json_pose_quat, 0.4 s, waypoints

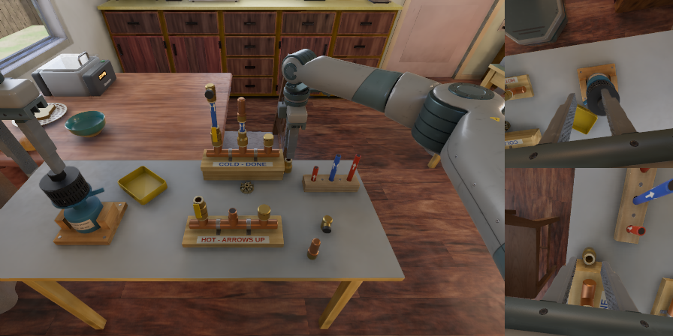R 752 -118 93, 0 0 -100, -100 0 0, 44. L 496 411 258, 0 0 -100, 0 100 0, 45. Base. Head 0 43. Camera 139 2 589, 73 0 -69, 0 -100 0
{"right": {"position": [0.752, -0.118, 0.093], "rotation": [0.002, 0.706, -0.709, 0.002], "gripper": 0.044}, "left": {"position": [0.496, 0.411, 0.258], "rotation": [0.001, 0.000, -1.000, 0.001], "gripper": 0.045}, "base": [0.000, 0.000, 0.000], "head": [-0.002, 0.751]}

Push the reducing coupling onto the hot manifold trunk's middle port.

{"right": {"position": [0.751, -0.118, 0.043]}, "left": {"position": [0.497, 0.410, 0.258]}}
